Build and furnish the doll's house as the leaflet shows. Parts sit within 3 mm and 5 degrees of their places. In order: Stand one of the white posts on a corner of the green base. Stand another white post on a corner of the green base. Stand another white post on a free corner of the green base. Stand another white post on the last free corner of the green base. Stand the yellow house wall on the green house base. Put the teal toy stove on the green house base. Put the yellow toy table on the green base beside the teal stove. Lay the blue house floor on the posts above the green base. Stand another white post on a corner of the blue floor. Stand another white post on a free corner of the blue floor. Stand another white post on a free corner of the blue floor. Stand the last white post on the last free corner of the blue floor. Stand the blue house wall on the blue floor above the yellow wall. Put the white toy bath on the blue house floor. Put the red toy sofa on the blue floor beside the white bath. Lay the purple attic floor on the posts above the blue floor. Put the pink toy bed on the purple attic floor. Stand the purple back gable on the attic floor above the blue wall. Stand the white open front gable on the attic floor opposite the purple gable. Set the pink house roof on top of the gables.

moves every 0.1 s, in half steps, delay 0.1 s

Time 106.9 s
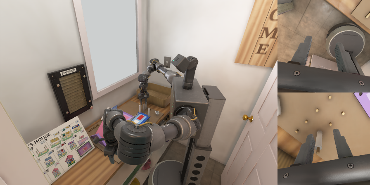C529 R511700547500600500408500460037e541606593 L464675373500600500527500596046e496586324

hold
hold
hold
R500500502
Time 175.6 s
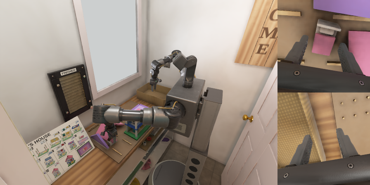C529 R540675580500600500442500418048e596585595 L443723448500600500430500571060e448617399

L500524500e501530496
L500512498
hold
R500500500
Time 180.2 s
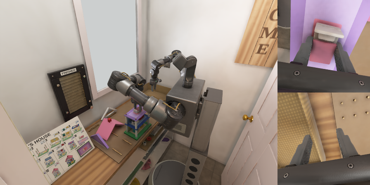C529 R540675580500600500442500418048e596585595 L496677487500600500419500559042e467584439

hold
L500502498
L500502498500500500512
hold
hold
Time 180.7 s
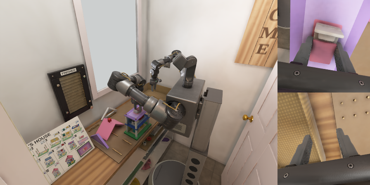C529 R540675580500600500442500418048e596585595 L497677487500600500419500559042e467585439

hold
L500498500
L500484500
L500466498
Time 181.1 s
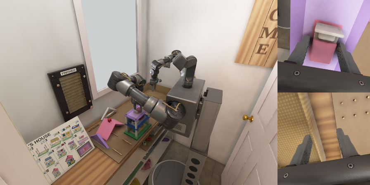C529 R540675580500600500442500418048e596585595 L497677487500600500419500559054e467584439

L493442495
L483426489500502500495
L463442480500514500500
L444472471500526500492e490476448
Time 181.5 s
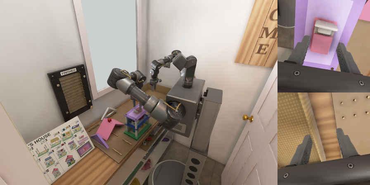C529 R540675580500600500442500418048e596585595 L495666486500600500420500559052e468577434

L430502465500534500500
L430520465500538500495
L432530466500538500500
L432530466500538500500
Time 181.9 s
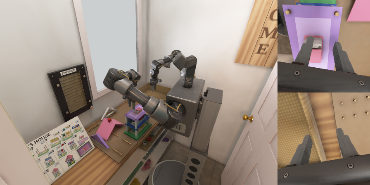C529 R540675580500600500442500418048e596585595 L480665479500600500438500578039e463577421

L434530466500538500500
L434532466500538500500
L432532466500538502500
L432530466500538502497e488514470
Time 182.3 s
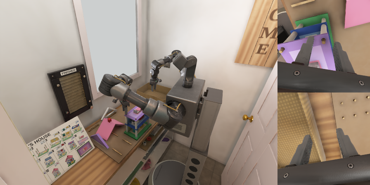C529 R540675580500600500442500418048e596585595 L467672472501600500461500592039e458582413

L434530466500538500500e490512470
L434530466500538500500
L434530466500538502500
L432532466500540502500
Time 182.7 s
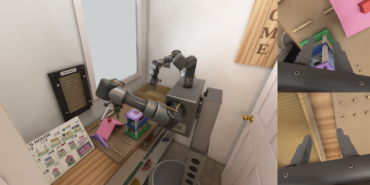C529 R540675580500600500442500418048e596585595 L454677466501600500484500599036e457584409

L432532466502538500500
L434530468502538500500
L434530466500538502500e487532480
L434530468500538502500e487536482
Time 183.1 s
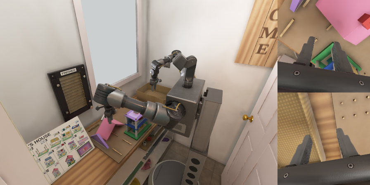C529 R540675580500600500442500418048e596585595 L438685458501600500515499599036e453591403

L432532466500538500500e486540484
L432530466500538500500e489534490
L434532466500540502500e491534495
L438532468500536502500e492534497
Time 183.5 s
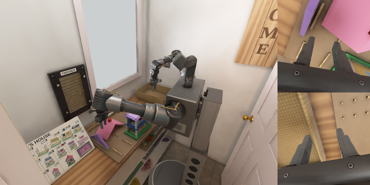C529 R540675580500600500442500418048e596585595 L426691452501600500538500593036e451597401

L449528474500528500500e494530499
L466522483500520500500e494528499
L483512491
L494504497500504502500
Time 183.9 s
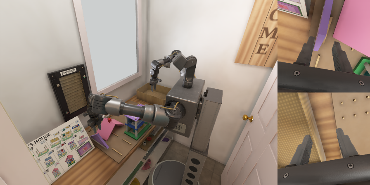C529 R540675580500600500442500418048e596585595 L415697447501600500557499582036e450604401

hold
hold
hold
L500516500
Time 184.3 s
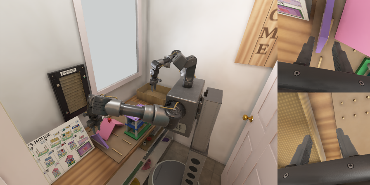C529 R540675580500600500442500418048e596585595 L415697446500600500558500581036e450604401

L500536500
L502554500
L500560502
L500548502
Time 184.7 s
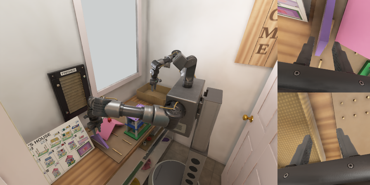C529 R540675580500600500442500418048e596585595 L415703447500600500558500582036e449608402

L500532500
hold
hold
L500498500
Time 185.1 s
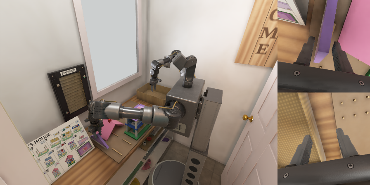C529 R540675580500600500442500418048e596585595 L415711447500600500558500582036e449613403

L500500500500500500473
hold
hold
hold
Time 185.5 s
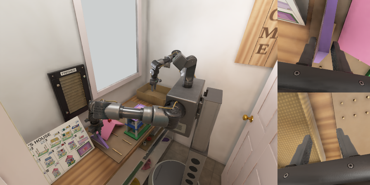C529 R540675580500600500442500418048e596585595 L415711447500600500558500582023e449613403

hold
hold
L500490500
L500476500
L500452500
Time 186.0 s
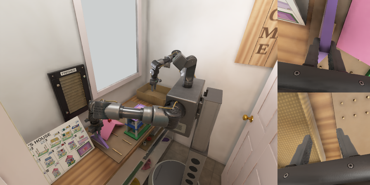C529 R540675580500600500442500418048e596585595 L415710447500600500558500582018e449613403

L502426500
L502404500
L502392500
L500390500
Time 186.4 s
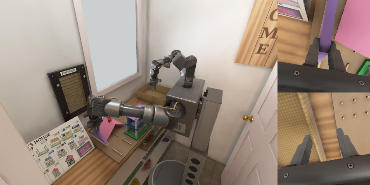C529 R540675580500600500442500418048e595585595 L415694447500600500558500582018e450601400

L500388500
L500394500500498500500e522432503
L502396502500494500500e523434508
L507408505500486500500e527436512
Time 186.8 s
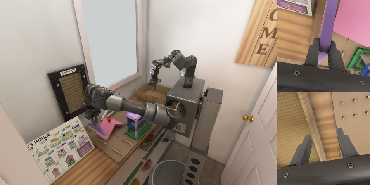C529 R540675580500600500442500418048e595585595 L415671447500600500557500582018e454587401

L517418511500474500500e526440514
L528432518500466500500e527446512
L540444528500462500500e523454509
L552460534500464500500e521462511
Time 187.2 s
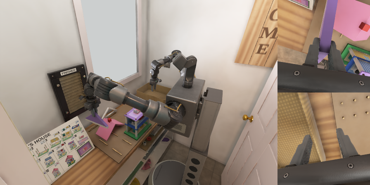C529 R540675580500600500442500418048e596585595 L419655450500600500540500592018e460576403

L561474539500462498500e517472509
L563488542500462498500e513480510
L564494544500462500500e512480514
L566498544500462500500e510486516
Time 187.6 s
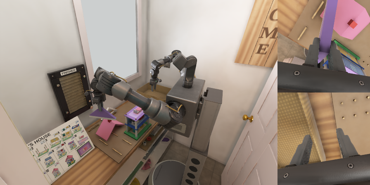C529 R540675580500600500442500418048e596585595 L430651457500600500517500598018e462572404

L564498544500464500500
L566498544500462498500e507494521
L564498544500462498500e515486524
L564498544500462500500e514486528
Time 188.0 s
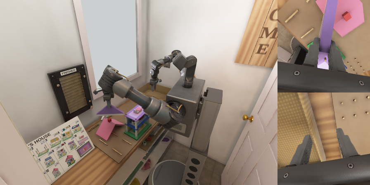C529 R540675580500600500442500418048e595585595 L443651466500600500491500600018e464569408

L566498542500464500500e510494530
L566500542500462500500e505500531
L563500542500462500500e509498534
L562498544500462498500e519486537
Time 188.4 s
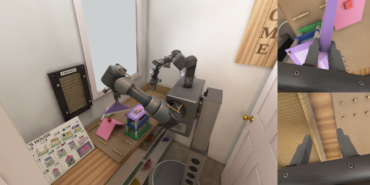C529 R540675580500600500442500418048e595585595 L459650476499600500461500592018e467568416

L566498544500462498500e522486540
L566498544500462500500e518494541
L566500544500462500500e516502543
L563502542500464500500e516504543
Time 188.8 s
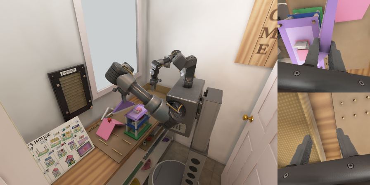C529 R540675580500600500442500418048e596585595 L472650485500600500437500578018e471566425

L563504542500464500500e516506545
L553508536500470500500e512508540
L543514527500480500500e507510533
L524514516500490498500e503508519
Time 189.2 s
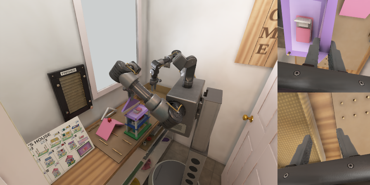C529 R540675580500600500442500418048e596585595 L484652493499600500421500561018e474568434

L509506505e501504506
L500500500502498500500
hold
hold
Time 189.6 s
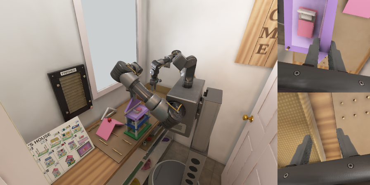C529 R540675580500600500442500418048e596585595 L486653494500600500419500559018e474568434

hold
L500504500
L498508500
L498510500
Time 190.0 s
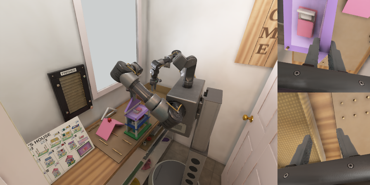C529 R540675580500600500442500418048e596585595 L486654495500600501419499559018e474569435

L500510498
L500510498
L500508500
L500508500
